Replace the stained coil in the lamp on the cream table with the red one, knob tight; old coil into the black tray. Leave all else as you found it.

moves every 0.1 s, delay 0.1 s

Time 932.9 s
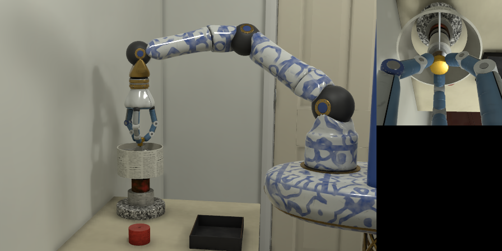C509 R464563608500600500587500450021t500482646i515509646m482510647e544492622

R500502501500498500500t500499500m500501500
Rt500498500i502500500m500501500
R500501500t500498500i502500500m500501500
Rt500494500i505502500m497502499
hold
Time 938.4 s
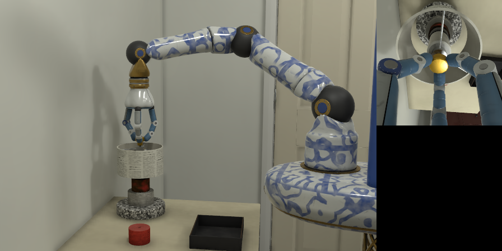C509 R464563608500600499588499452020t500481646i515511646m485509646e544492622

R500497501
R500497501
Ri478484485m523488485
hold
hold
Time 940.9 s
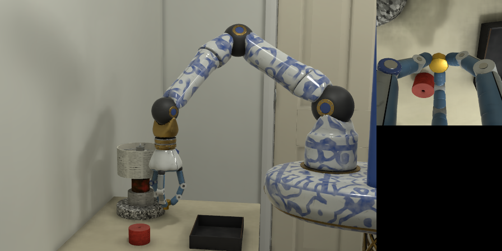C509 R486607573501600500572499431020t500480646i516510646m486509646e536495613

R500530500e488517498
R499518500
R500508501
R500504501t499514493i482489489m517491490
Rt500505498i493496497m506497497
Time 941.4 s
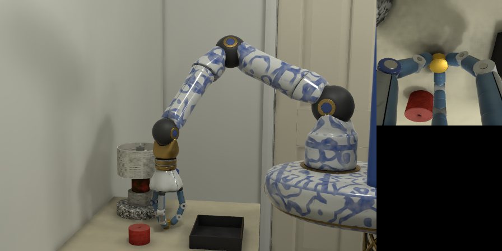C509 R486616573500600499572499431021t500480646i516510646m486509646e532500613

Rt500499500i501500500m499500500
Rt500499500i501500500m499500500
Rt500498500i501500500m499501500
Rt500498500i502501500m499501500
Rt500495500i505503500m495503500
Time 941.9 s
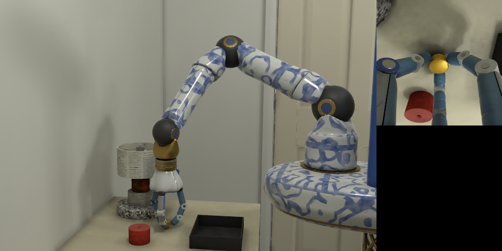C509 R486616573500600499572500431026t500477646i518511647m483511646e532500613

Rm494503500
Rt500498501i503501500
Rm497501500
Rm499500500
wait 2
R500496500t500495500i505503500m496502500
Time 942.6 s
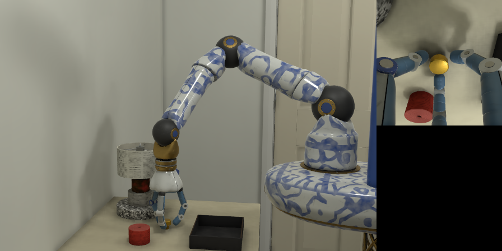C509 R486616573500600499572500431036t500474647i522513647m478513646e532500613

R500489500t500490500i509505500m491505500
R500475500
R500461500
R500451500500499500500m498501500
R500446500
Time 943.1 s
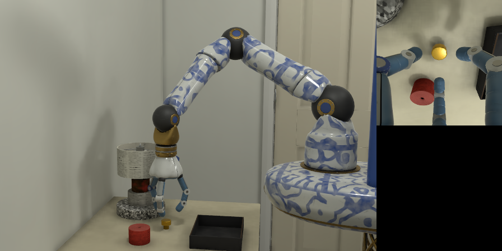C509 R486601573500600500573500431056t500464647i531518647m469518647e538491613

R499444501500497499500e522477503
R498444503500496499500e521480503
R494445509500496499500e520483504
R490447516500496499500
R485452525499496499500
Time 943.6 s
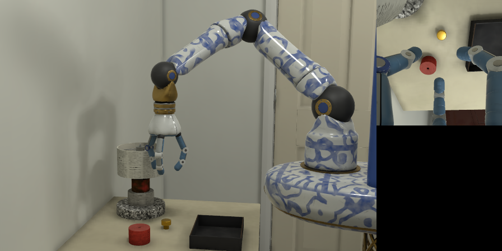C509 R484573577500600500577500436056t500464647i531518647m469518647e549480614

R482456531499497500500
R480459534500497500500
R479460536
R477464537501498499500
R477472539
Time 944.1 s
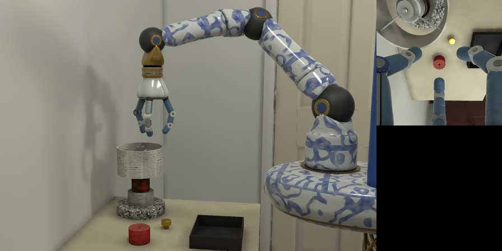C509 R473551594500600500580500440056t500464647i531518647m469518647e551480617

R478492537
R480513534
R485528523
R492533513
R497526506e496512508
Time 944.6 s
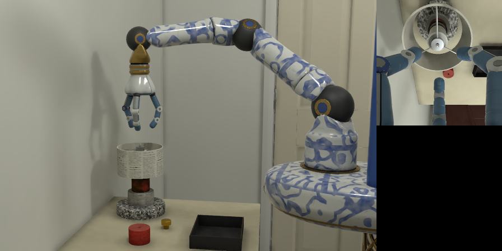C509 R464557608501600500580499440056t500464647i531518647m469518647e544489620

R499514502
hold
R501501500
hold
R500500500
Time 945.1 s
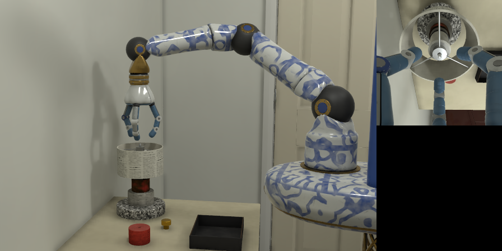C509 R464560608500600500580500440056t500464647i531518647m469518647e544491621

hold
R501501500
R501503500
R501508500
R500514499
R500518500
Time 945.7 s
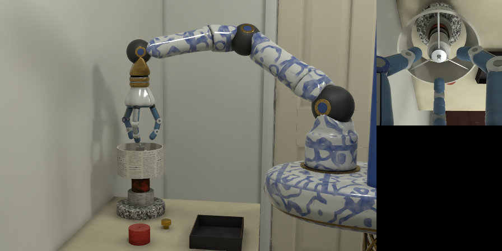C509 R465564608500600500580500440056t500464647i531518647m469518647e544491622

R500520500
R501519500
R500516500
R500511500
R500506499
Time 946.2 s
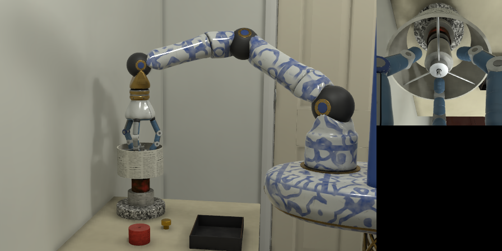C509 R464573608500600500580500440056t500464647i531518647m469518647e543494623

hold
hold
Rt500504500i497498500m502499500
Rt500506500i495497500m504497500
Rt500506500
Rt500506500i495497500m504498500
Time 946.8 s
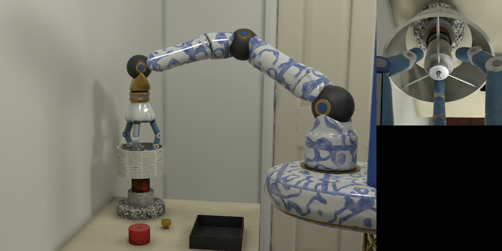C509 R465573608500600500580500440048t500469647i528516647m471516647e543494623

Rt500506500i495497500m504498500
Rt500503500i495497500m504498500
Rt500502499i499499499m501500499
Rt500510496i489494495m511494496
Rt500518492i479488489m520488490
Rt500523489i473484484m527484485
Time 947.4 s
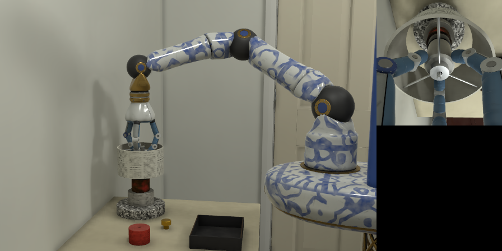C509 R464573608500600500580500440037t500475646i523513646m475515646e543494623

Rt500522490
Ri474485485
Rm526484486
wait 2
R500497500
R500493500
R501484500
R501475500
R500468500
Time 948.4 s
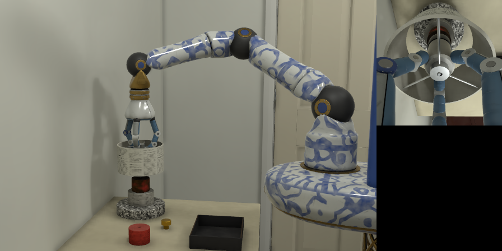C509 R465569608500600500580500440037t500475646i523513646m475514646e544492622

R500465500
R500467500
R500470501
R500480500e501498499
R500489500e501500500
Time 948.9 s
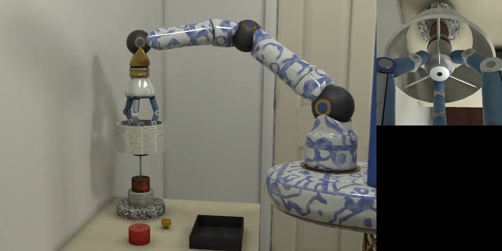C509 R464553608500600500580500440037t500475646i523513646m475514646e545488619

R500496500
hold
hold
Ri474486486
hold
R500496500
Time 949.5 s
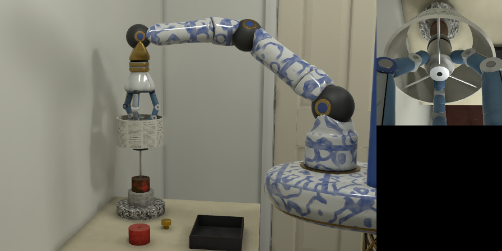C509 R465551608500600500580500440037t500475646i522513646m475514646e545488619

R500490500
R501476500
R501464500
R505458500
R510460500
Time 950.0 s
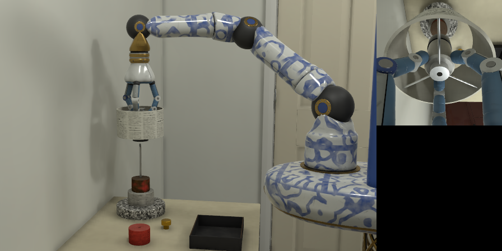C509 R465540608500600500580500440037t500475646i522513646m475514646e546484616

R522479501500501500500
R532501500
R538520500499501500500e538483516
R540531499499501500500e538486516
R540537500
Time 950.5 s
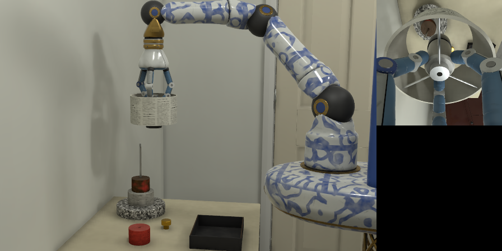C509 R479538608499600500579500439037t500475646i522513646m475514646e562475620

R539537499500501499500
R539537499499502499500
R538537499
R536539500500501500500
R532543500500501500500
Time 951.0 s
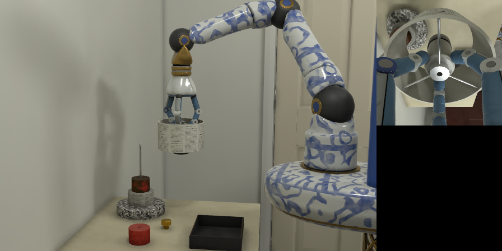C509 R500559608500600500578500437037t500475646i522513646m475514646e576470623

R524546499
R516550499
R508552499e482518515
R502551500
R501546500500501500500
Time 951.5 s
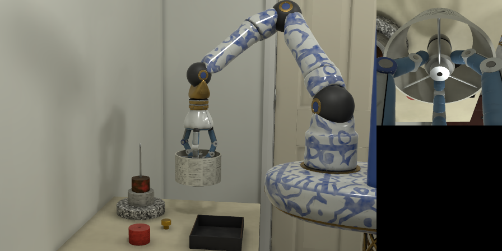C509 R509585608500600500577500437037t500475646i522513646m475514646e571477629

R500539500
R500527500
R500516500
R500508500
Rt500516493i480489490m521488490
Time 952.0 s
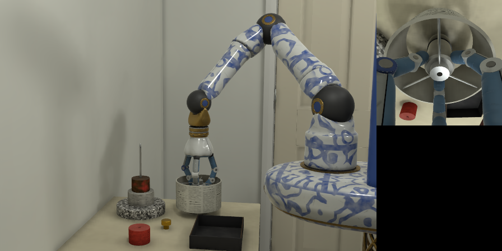C509 R509601608500600499577499436037t500475646i522513646m475514646e564483631

R500500500t500506498i493496497m508496497
R500500500t500499500i501500500m499500500
Rt500499500i501500500m499500500
Rt500498500i501501500m499500500
Rt500498500i501501500m499501500
Rt500496500i503502500m497502500
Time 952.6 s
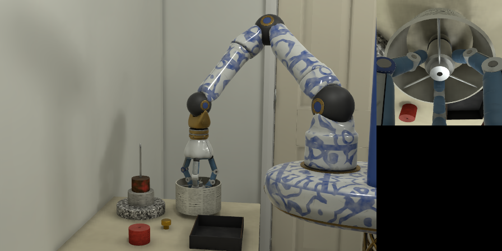C509 R509601608500600500577500436043t500472646i525515646m473516646e564483631

Rm497502500
Rt500497500m498501500
Rt500498500i502501500m500499500
Rt500498500m501499500
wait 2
R500496500
R500490500t500497500i503501500m498502500
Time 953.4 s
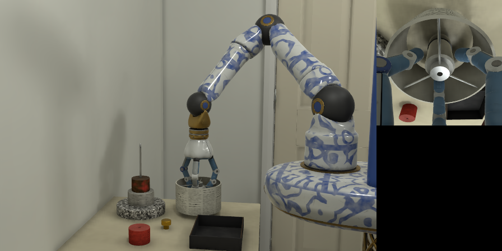C509 R509601608500600499577500436051t500467647i529517646m471517646e564483631

R500479500t500491500i508504500m493504500
R499469500t500489500i510506500m490506500
R496467500500501501500
R491471499500504502500
R479482498501508505500t500498500
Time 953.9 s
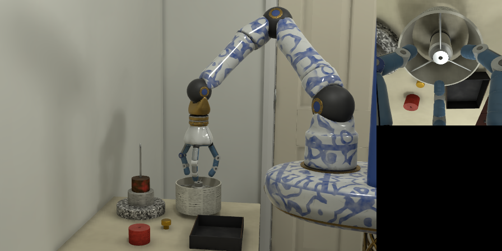C509 R508588608499600500576501435072t500456647i538522646m462522646e570476627

R467492497501512508500
R456498495501514510500e479506493
R452500495501515511500
R455501495500515511500
R464500496500515512500
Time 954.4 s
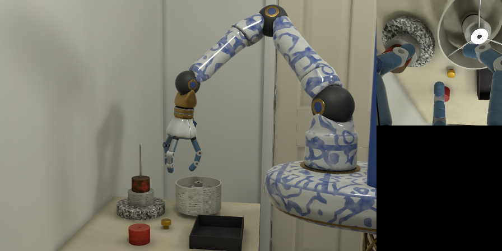C509 R488585606484599504558512419075t500454646i539523646m461523646e561478623

R478500498500515513500
R490499499499515513500
R497500499498514512500
R500500499498512510500
R501500499498508507500
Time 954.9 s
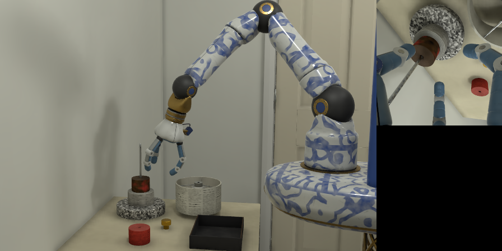C509 R479585605465593508531519407075t500454646i539523646m461523646e559472614

R501499500499504504500
hold
hold
hold
R499500500
R497500501500501500500
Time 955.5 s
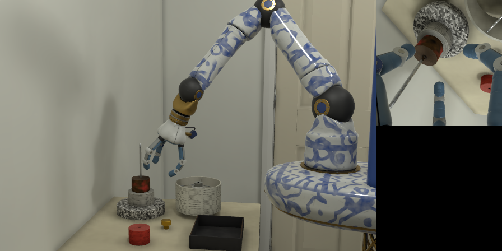C509 R479585605461592509525520405075t500454646i539523646m461523646e559471612

R492501502
R488502503
R485505505
R483508505
R483512505
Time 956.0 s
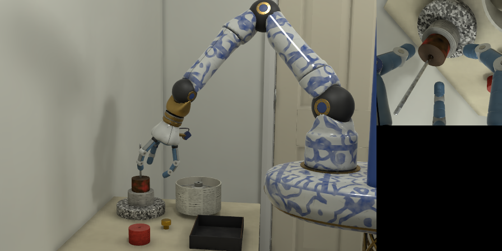C509 R472587607461592509524519405075t500454646i539523646m461523646e555475614

R485515505
R489515504
R494514502
R498513500
R500511500
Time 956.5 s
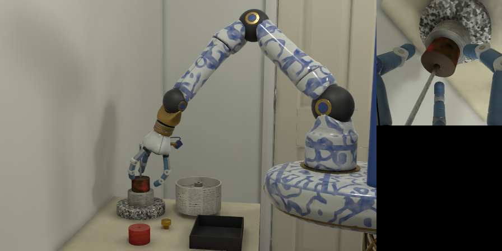C509 R467595608461592509524519405075t500454646i539523646m461523646e548481615

R500507500
R500503500
R500501500
hold
hold
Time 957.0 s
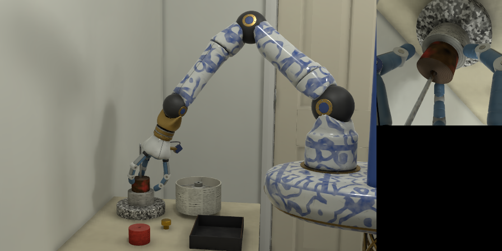C509 R467597608461592509524519405075t500455646i539523646m461523646e547482615

Rt500503500i498498500m502499500
Rt500505500i496497500m504498500
Rt500505500
Rt500505500i496498500m504498500
Rt500505500i496498500m504498500
Rt500505500i496498500m504498500
Rt500505500i496498500m499500500
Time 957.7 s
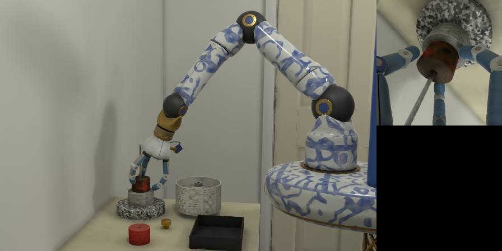C509 R467597608461592509524519405062t500462647i533519647m465520646e547482615

Rt500505500i496498500
Rt500499500i496498500
Rt500499500i496498500
Ri496498500
Ri496498500
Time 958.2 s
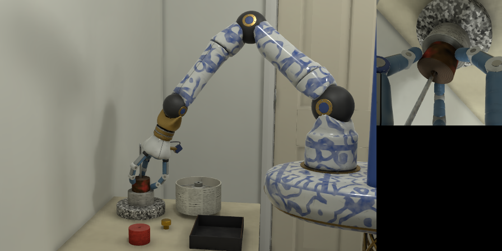C509 R467597608461592509524520405057t500464647i528516646m464521646e547482615

Ri496497500
Rt500503499i498499499m503499500
Rt500506499i494497498m507496499
Rt500509498i491495496m511494498
hold
hold
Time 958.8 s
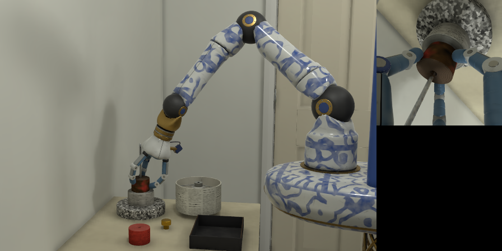C509 R467597608461592509524519405052t500466646i525514646m465521646e547482615

R500498500m509494498
R500495500
R500489500
R500483500
R500477501500500499500
R500474501500500497500
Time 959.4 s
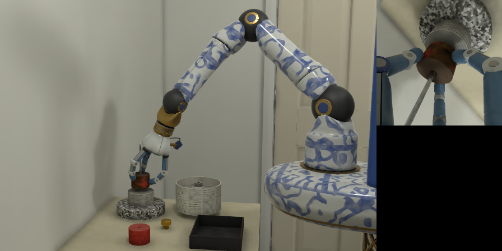C509 R467591608461592509524520405052t500466647i525514646m466521646e551479615

R499472501499500494500
R499472501498500492500e508503512
R499473501497500492500
R499473501497500493500
R500473500499500495500
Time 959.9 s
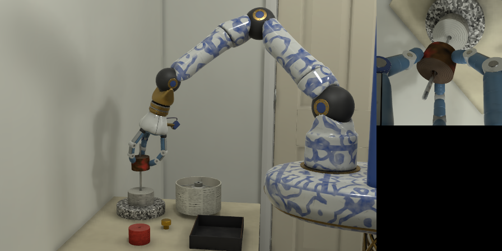C509 R467577608472596507526514404051t500467646i524514645m466521646e555479619

R500473500i494496499m509493498
R500475500
R500480500
R500486501
R500493501
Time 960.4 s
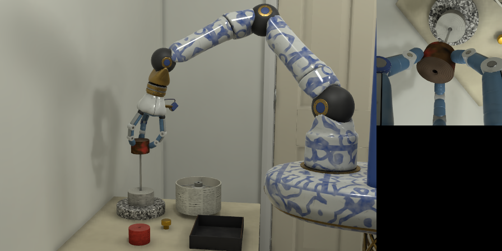C509 R467565608475597506526513404051t500467647i523514646m466521646e558476618

R500497500
Ri494497498m509492498
hold
hold
R500496501t500509497i492496496m511490496
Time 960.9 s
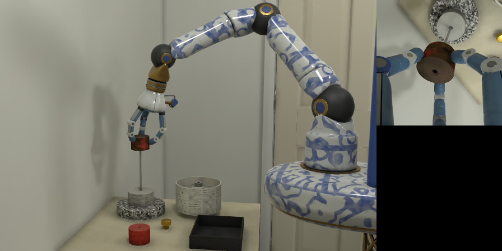C509 R467564608475597506526513404051t500466647i523514646m466520646e558476618

R500489501
R501476500i492495497m512490496
R501464500
R504457497500499500500
R508459492499497500500e514488495
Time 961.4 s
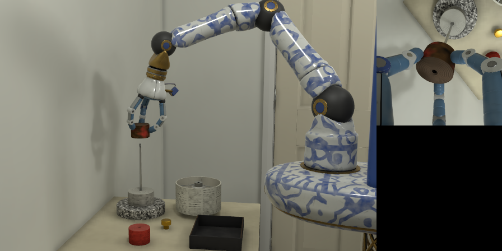C509 R468550608475597506527513405051t500466646i523513646m465520646e562471615

R517472483499495499500e518487494
R526484475500493499500e523484491
R532494468500491499500e527482487
R537500463500490500500e529481484
R538510462499490499500e527484483
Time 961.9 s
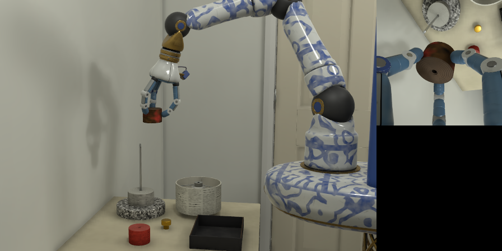C509 R481543594474597503539513409051t500466646i523513646m465520646e575463609

R537519463499490499500e522488485
R532527466499491499500
R530533469499492499500t500510497i493496498
R529537471499493499500
R529538472499493500500
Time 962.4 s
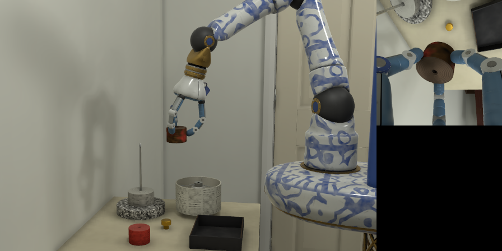C509 R499558577475597499552513416051t500466646i523513646m465520646e582458602

R529539471500493500500
R528539471500493500500
R528540472499493499500
R527541473499493499500
R524543476500493500500
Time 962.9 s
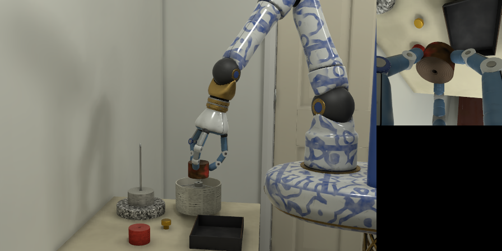C509 R514579563476597496563512423051t500466646i523513646m465520646e575457594

R521545479500493500500e464508476
R515542485500495500500e462512479
R509535492500497500500e464514485
R504523496e476512493
R501511498e487507499
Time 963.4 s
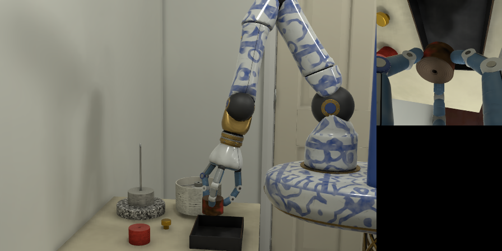C509 R520598556476597494568512428051t500466646i523513646m465520646e557463585

R500503500
hold
hold
R500502501
R500506501
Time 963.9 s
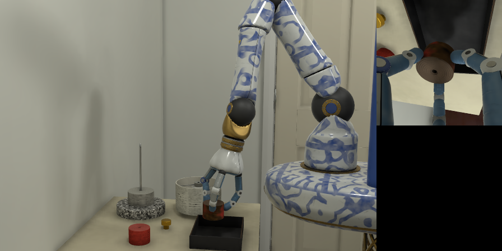C509 R520599556476597494568513428051t500466646i523513646m465520646e556464586

R501514501
R501521500
R500525500
R500524500i494495497
R500518500
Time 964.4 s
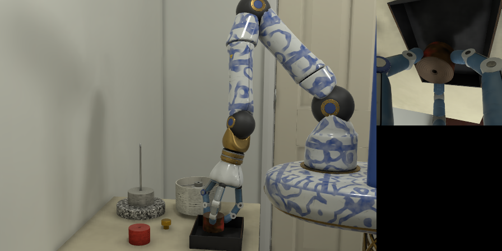C509 R521610556476597494568512428051t500466646i523513646m465520646e543476594

R500511499
R501506500
R501503500t500508498i496497499m509492498
Rt500503499i498499499m503497499
R500500500t500499500i501500500m499500500
